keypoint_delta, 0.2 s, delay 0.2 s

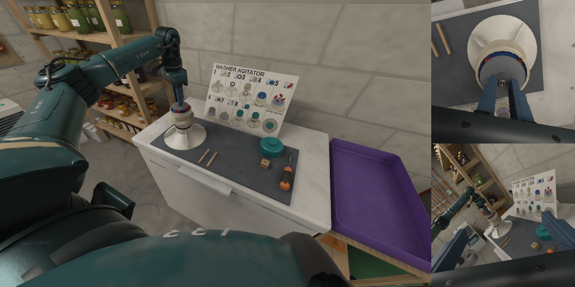R 373 128 140, -52 7 85, 81 35 47, 110. L -152 295 565, -1 100 1, -61 -1 80, 18. Camera 1351, 0 70 72, 100 0 0

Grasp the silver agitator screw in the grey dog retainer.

R500500500 L500500500528501488475500509
